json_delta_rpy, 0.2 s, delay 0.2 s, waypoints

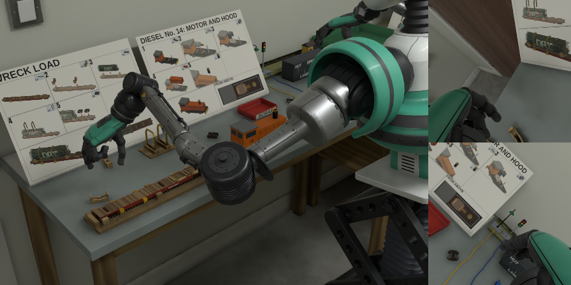R 489 -245 185, 13 4 -99, 95 27 13, 96, tips 15 -12 123, 21 106 124, 4 106 125, -13 107 122, -28 104 102. L 476 569 101, -1 -1 -100, -45 -89 1, 37, tips 15 -11 124, 15 -83 125, 6 -43 74, -10 -40 66, -21 -39 60. Base. Camera -579 1026 786, 70 -52 -50, -61 -79 -2

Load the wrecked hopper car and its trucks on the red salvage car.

{"right": {"position": {"x": -0.1, "y": 0.0, "z": 0.0}, "thumb": {"thumb_x": -0.1, "thumb_y": 0.1, "thumb_z": 0.0}, "index": {"index_x": 0.0, "index_y": -0.1, "index_z": 0.0}, "middle": {"middle_x": 0.0, "middle_y": -0.1, "middle_z": 0.0}, "ring": {"ring_x": 0.0, "ring_y": -0.2, "ring_z": 0.0}, "little": {"little_x": 0.0, "little_y": -0.1, "little_z": 0.1}}, "left": {"position": {"x": -1.7, "y": 24.3, "z": -18.4}, "rotation": {"roll": 0.4, "pitch": 0.3, "yaw": 7.0}, "thumb": {"thumb_x": 0.0, "thumb_y": 0.2, "thumb_z": 0.0}, "index": {"index_x": 0.0, "index_y": -0.2, "index_z": 0.0}, "middle": {"middle_x": 0.2, "middle_y": 0.1, "middle_z": -0.5}, "ring": {"ring_x": -0.1, "ring_y": -0.1, "ring_z": -0.1}, "little": {"little_x": 0.3, "little_y": 0.0, "little_z": 0.1}}}
